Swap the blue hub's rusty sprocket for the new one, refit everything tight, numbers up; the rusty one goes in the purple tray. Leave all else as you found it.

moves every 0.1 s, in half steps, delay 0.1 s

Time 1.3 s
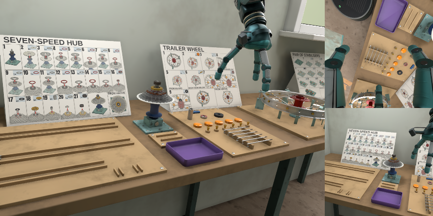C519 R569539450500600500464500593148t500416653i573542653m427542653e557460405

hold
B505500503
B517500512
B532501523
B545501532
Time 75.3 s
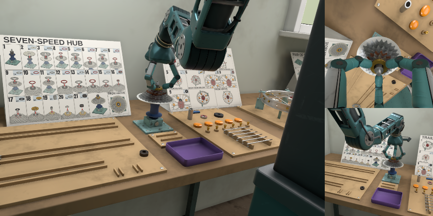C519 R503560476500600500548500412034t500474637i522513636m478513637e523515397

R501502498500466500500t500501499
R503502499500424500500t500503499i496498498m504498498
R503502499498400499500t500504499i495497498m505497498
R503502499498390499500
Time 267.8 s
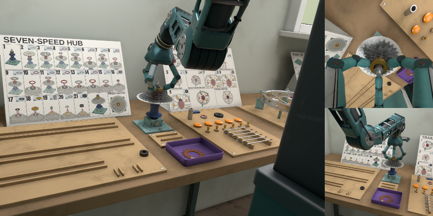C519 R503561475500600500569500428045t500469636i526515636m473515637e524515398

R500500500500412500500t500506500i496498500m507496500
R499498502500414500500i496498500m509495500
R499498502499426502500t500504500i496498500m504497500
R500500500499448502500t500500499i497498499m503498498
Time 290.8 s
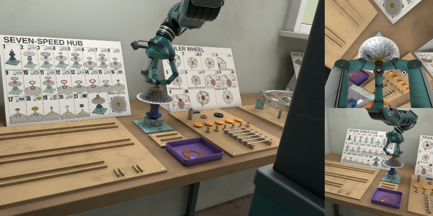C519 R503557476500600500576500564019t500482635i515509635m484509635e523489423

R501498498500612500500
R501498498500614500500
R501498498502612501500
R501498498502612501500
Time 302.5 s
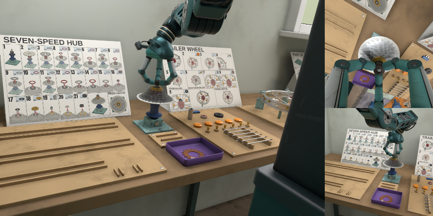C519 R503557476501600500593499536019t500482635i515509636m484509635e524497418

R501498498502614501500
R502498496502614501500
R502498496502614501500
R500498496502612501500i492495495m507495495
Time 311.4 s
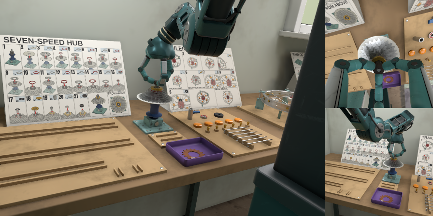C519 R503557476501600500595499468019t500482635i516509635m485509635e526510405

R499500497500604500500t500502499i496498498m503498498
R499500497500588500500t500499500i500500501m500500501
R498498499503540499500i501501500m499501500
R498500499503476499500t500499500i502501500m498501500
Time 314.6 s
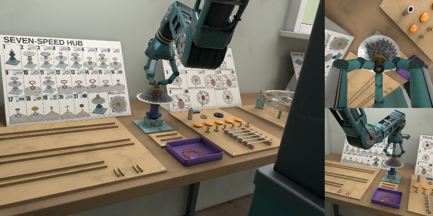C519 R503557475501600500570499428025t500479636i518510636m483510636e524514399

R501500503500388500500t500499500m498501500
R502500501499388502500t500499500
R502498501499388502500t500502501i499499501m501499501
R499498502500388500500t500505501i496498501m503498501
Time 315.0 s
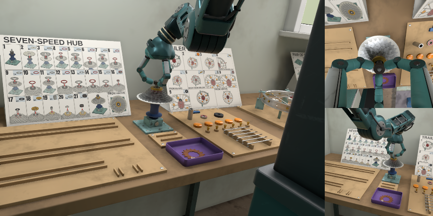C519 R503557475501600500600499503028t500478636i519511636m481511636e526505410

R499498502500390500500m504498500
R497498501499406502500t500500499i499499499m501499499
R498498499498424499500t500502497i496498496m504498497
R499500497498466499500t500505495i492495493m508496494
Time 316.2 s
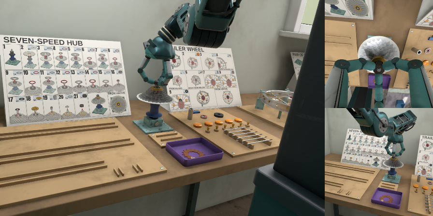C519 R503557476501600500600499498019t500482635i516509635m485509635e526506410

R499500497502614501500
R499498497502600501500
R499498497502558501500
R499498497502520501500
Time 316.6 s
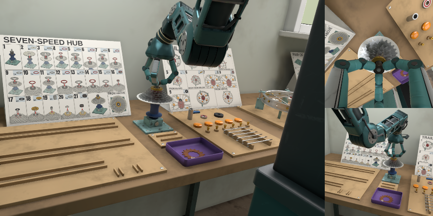C519 R503557475500600499568499427019t500482635i516509635m485509635e524514399

R499498497502504501500
hold
R499498497500510500500t500503498i495497497m505497497
R499498497500538500500t500501499i499499499m501499499
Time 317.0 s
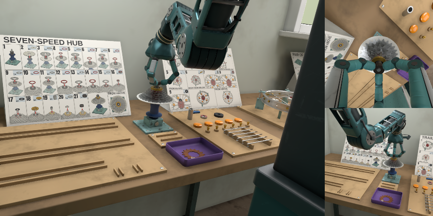C519 R503557475500600500561500421019t500482635i516509635m485509635e524515398

R499498497500556500500t500499500i501500500m499500500
R498498499503538499500t500499500i501501500m499501500
R500500500t500498500i502501500m498501500
R500500500500502500500t500498500i502501500m497501500
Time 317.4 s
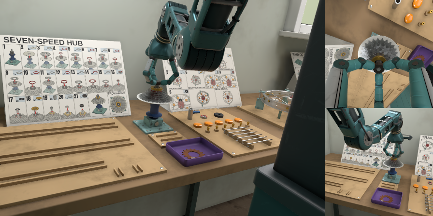C519 R503557475500600500537500407022t500480635i517510636m484509635e522516396

Rt500498500i502501500
hold
Rt500499500m499501500
R500500500t500499501m499501501
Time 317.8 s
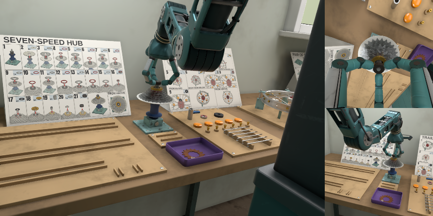C519 R503557475500600500536500407027t500478635i519511636m481511635e522516396

R500500500500488500500t500499501i501501501
R500502500500472500500m499501501
R502502501500442500500
R503502499498410499500
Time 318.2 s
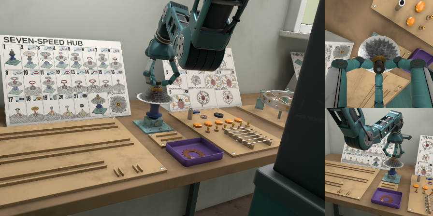C519 R503557475500600500550500413029t500477636i520512637m480511636e522515397

R502500501500392500500
R501498503500388500500
R499498502499388502500
R499500502499388502500
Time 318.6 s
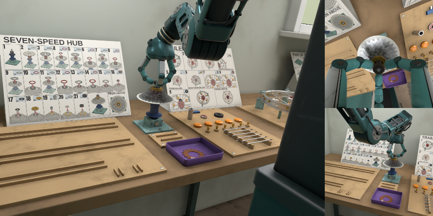C519 R503557475501600500597499474030t500477636i520512637m480512636e526510404

R502500501499388502500
R500498500500390500500t500501500i499499500m501499500
R499498502500404500500t500505500i495497500m504497500
R497498501499426502500t500505500
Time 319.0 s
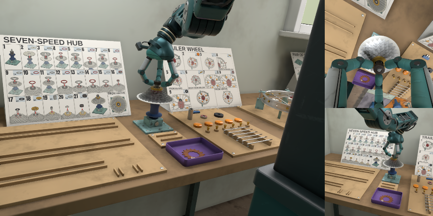C519 R503557475500600500585499553029t500478636i520511637m480511637e525498417

R498498499500440500500t500504500i495497500m504497500
R500500500500446500500t500500499i498499499
R500500500500472500500t500506495i490494492m510494493
R500498500500516500500t500511492i483490486m516491486
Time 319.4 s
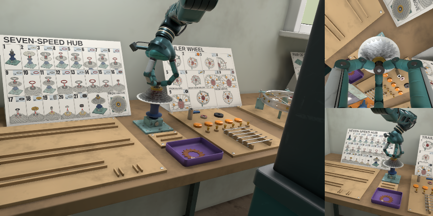C519 R503557476500600500555500584021t500481636i516509637m484509637e521484426

R500500500498556499500t500512493i483490486m517490486
R500498500500586500500t500510494m515491488
R500498500501604498500t500511493i483490487m516491487
R500498500500612500500t500512492i481489485m518489485
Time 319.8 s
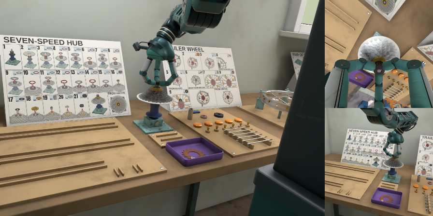C519 R503557475500600500587500550018t500483635i515509635m486508635e524493420

R501498498502612501500t500514490i479488482m520488482
R501498498502612501500t500515490i478487481m521488481
R501496498500612500500
R501496498500612500500t500514490
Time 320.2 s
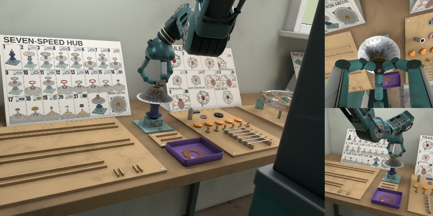C519 R503558475500600500595500469017t500483634i515509635m486508635e526508407

R501496498502604501500
R503496499502586501500
R503496499501562498500
R502496496501532498500
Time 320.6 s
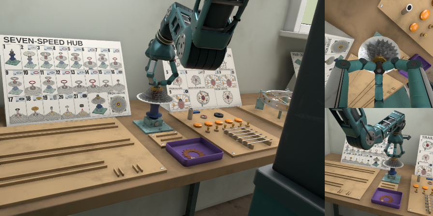C519 R503557476499600500553500415017t500483635i514508635m485509635e524515398

hold
hold
Rt500512491i482490485m520489484
Rt500505497i492495495m509495495
Rt500499500i499500500m501500500
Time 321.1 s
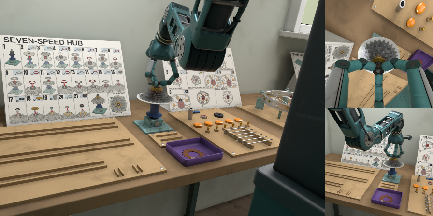C519 R503557476500600501546501411017t500483635i514508635m485509635e523516396

R497498496i501500500m499500500
Rt500499499i501500499
Rt500499499i501500499m499501499
Rt500497499i502501499m497502500
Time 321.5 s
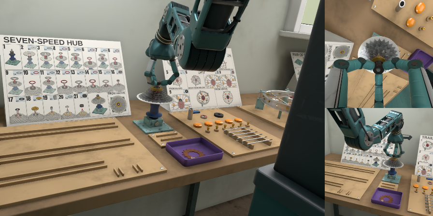C519 R503557475500600501546501411022t500480636i516509636m483510636e523516396

Rt500497499i502501499m497502500
Rm498501500
R500500500t500500501
Rt500500501i501501500
R500500500500484500500t500500501i501501501
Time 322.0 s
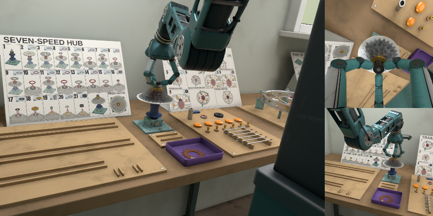C519 R503557475500600500546500411028t500477635i518511635m481511636e523516396

R500500500500464500500t500499501m499500501
R502500501500440500500i501501501
R502500501498420499500
R502500501500408500500
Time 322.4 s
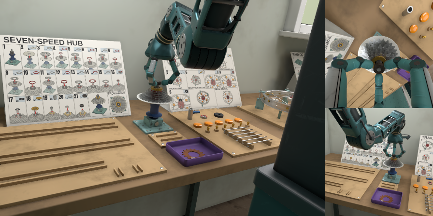C519 R503557475500600500567500426029t500477636i519511636m480511636e524514398

R500500500499406502500
R500500500499406502500
R499498502500406500500t500502500i499499500m502499500
R501498503500406500500t500505500i496498500m504497500
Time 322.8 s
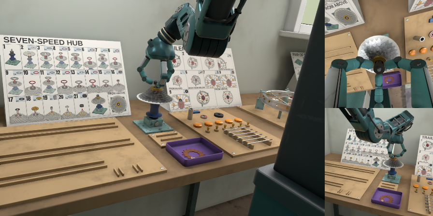C519 R503557475500600500599500485030t500477636i520512636m480511637e526508407

R499498502500408500500t500505500
R500500500500422500500t500504500i496498500m504497500
R500500500499442502500t500499500i499500500m502499500
R500500500498482499500t500504497i492495495m508496495
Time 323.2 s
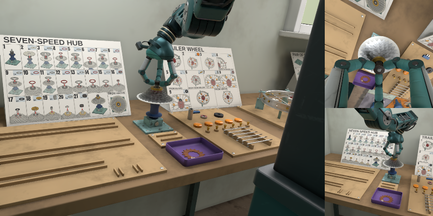C519 R503557475500600501590500543022t500481636i518510637m484509637e525497418

R500500500498524499500t500511492i483490487m516491487
R500498500500560500500t500512491i483490486m516491486
R501498498500582500500t500511493m516491487
R499496497502592501500t500512492i483490487m518490486
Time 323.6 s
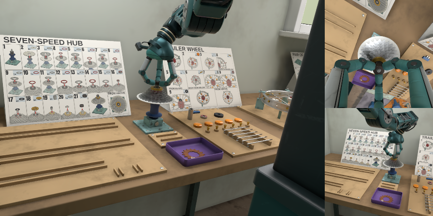C519 R503558476500600500592500539018t500482635i515509635m485508635e525498417

R496496498502596501500t500515490i482490486m519489484
R498498499503596499500t500517488i480488483m520488482
R500498500500596500500t500516488i478487481
R499498497500596500500t500515489
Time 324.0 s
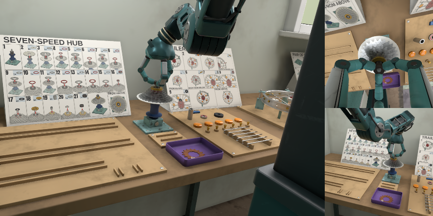C519 R503557476500600500596500472017t500483635i515509635m486508635e526509406

R498498499503594499500i480488483
R497496501503580499500
R500496500500562500500
R501498498500536500500i479487481
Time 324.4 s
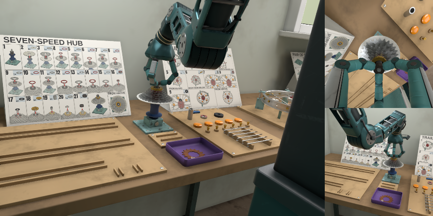C519 R503557475500600500564500423017t500482635i515509635m487508635e523515398

R499498497
R497498496501504498500i481488482m522487481
hold
hold
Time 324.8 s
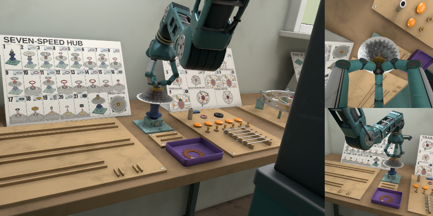C519 R503557476500600500547500412017t500483635i514508635m485509635e523515397

Rt500513491i483490485m519488484
Rt500505497i492495495m509494495
Rt500499500i499500500m501500500
R497498496i501500500m499500500
Rt500499499i501500499
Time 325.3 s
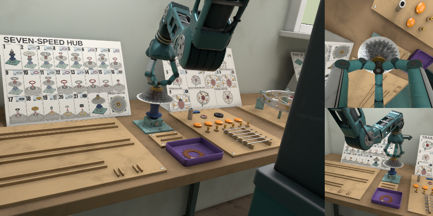C519 R503557476500600500546500411020t500481636i515509636m484509636e523515397

Rt500499499i501500499m499501499
Rt500496499i503502499m496502499
Rt500493500i506503500m494504500
Rt500494501i506504500m495503501
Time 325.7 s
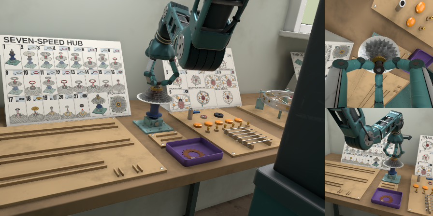C519 R503557475500600500546500411026t500478635i518511635m481511635e522515397

Rt500497501i504502501
hold
R502488501t500494501i505503501m494503501
R501474498t500491505i509505507m490506507
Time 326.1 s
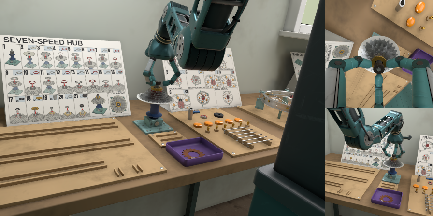C519 R503557475500600500546500411036t500473636i523513636m477513636e522515397

R502456492500498500500t500487513i513507514m487508514
R504442480500494500500t500490512
R510446456500486500500
R518462428498478499500
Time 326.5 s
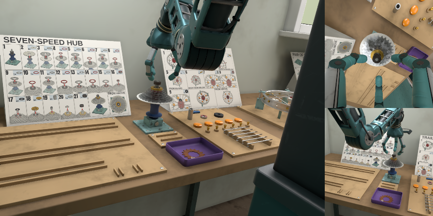C519 R503547472500600501549501413067t500459649i537521650m464521650e523515397

R522470407497474501500
R522470399497472501500t500499500
R521474405498472499500t500499500
R518478419498476499500
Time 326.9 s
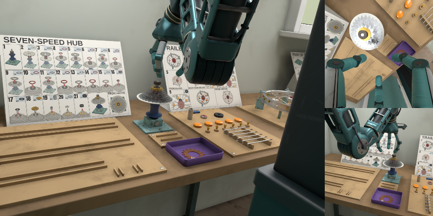C519 R508540453500600501565501424068t500458650i537521650m463521650e526521388

R513484441497482501500
R509490462497488501500
R503496481
R501500494498498499500
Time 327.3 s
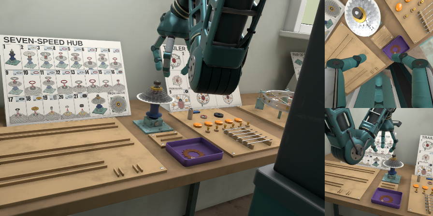C519 R511536441500600501573501432068t500458650i537521650m463521650e528524381

hold
hold
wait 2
R501500503
hold
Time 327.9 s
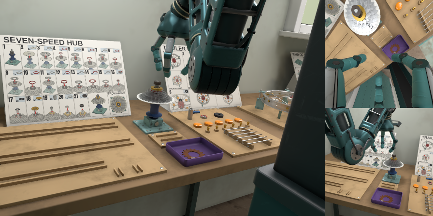C519 R511537441500600500573500432068t500458650i537521650m463521650e528524381

hold
hold
hold
hold
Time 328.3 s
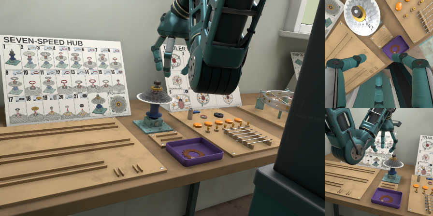C519 R511537441500600500573500432068t500458650i537521650m463521650e528524381

hold
hold
hold
hold
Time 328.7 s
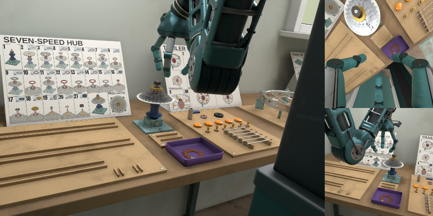C519 R511537441500600500573500432068t500458650i537521650m463521650e528524381

done
